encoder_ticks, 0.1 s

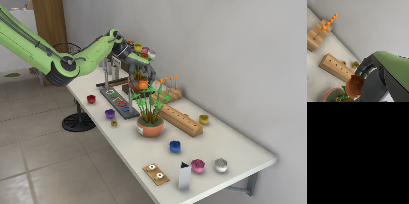R joints 18 41 83 -84 34, 492 -551 1043, -23 -26 -94, 67 -74 4, 56, tips 14 11 124, 24 82 125, 6 82 125, -10 41 66. Torso joints 881. Base. Camera -517 -933 1492, 85 28 -45, 32 -95 2
2250,2511,2994,1095,2437,56,14,11,124,24,82,125,6,82,125,-10,41,66,881,0,0,2048

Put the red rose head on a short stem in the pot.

2278,2508,3025,1046,2418,59,15,9,124,24,84,125,6,83,125,-10,41,66,881,0,0,2048
